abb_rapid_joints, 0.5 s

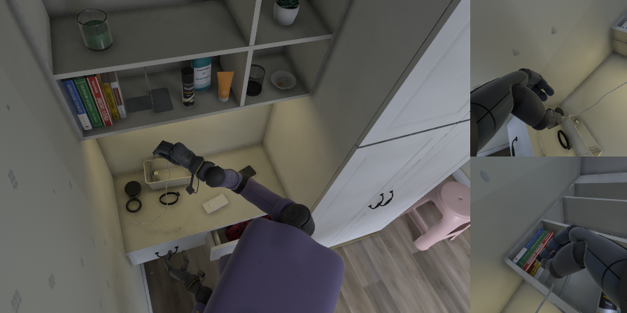R joints 61 23 -25 123 -3 -74 34, 542 -196 760, 93 0 -38, 38 1 93, 0, tips 18 36 104, 26 50 106, 7 50 106. L joints 19 21 -70 115 -47 -59 154, 400 -26 342, 54 -82 -21, -84 -55 0, 36, tips 17 -15 106, 26 -66 107, 7 -66 107. Torso joints 564. Camera 118 291 1688, 18 -53 -83, -89 -44 9
T_ROB_R: MoveAbsJ [61.0,23.0,-25.3,122.8,-2.8,-73.7,34.0], vmax, fine, tool0;
T_ROB_R: g_MoveTo 0.0;
T_ROB_R: Set_thumb [17.9,35.6,103.8];
T_ROB_R: Set_index [26.3,49.5,105.5];
T_ROB_R: Set_middle [7.2,49.6,105.6];
T_ROB_L: MoveAbsJ [19.1,21.0,-69.8,115.3,-46.5,-58.6,153.6], vmax, fine, tool0;
T_ROB_L: g_MoveTo 35.8;
T_ROB_L: Set_thumb [16.9,-14.6,105.7];
T_ROB_L: Set_index [26.3,-66.0,106.8];
T_ROB_L: Set_middle [7.2,-66.0,106.8];
Set_torso [564.3];

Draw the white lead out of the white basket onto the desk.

T_ROB_R: MoveAbsJ [45.4,32.5,-20.4,133.0,-4.0,-78.7,37.2], vmax, fine, tool0;
T_ROB_R: Set_thumb [19.3,53.1,95.5];
T_ROB_R: Set_index [26.3,37.4,98.8];
T_ROB_R: Set_middle [7.2,44.4,102.9];
T_ROB_L: MoveAbsJ [19.1,20.9,-69.8,115.2,-46.6,-58.6,153.7], vmax, fine, tool0;
T_ROB_L: g_MoveTo 35.7;
T_ROB_L: Set_thumb [17.1,-14.9,105.4];
T_ROB_L: Set_index [26.3,-66.5,106.8];
T_ROB_L: Set_middle [7.2,-66.2,106.2];
